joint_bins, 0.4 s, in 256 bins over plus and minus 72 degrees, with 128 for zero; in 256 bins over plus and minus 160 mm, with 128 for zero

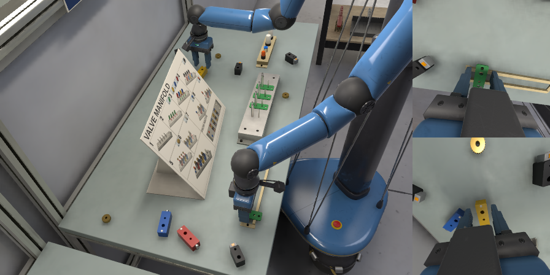R joints 40 11 83 0 -94 100, 403 -491 49, 0 0 -100, -64 77 0, 45. L joints -1 28 53 0 -82 -42, 592 203 26, 0 0 -100, -69 -72 0, 45. Torso joints 831. Base. Camera 866 688 953, -24 -64 -73, -90 43 -9

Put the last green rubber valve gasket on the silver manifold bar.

128 128 128 128 128 128 121 128 128 128 128 129 128 19 128 128 128 128
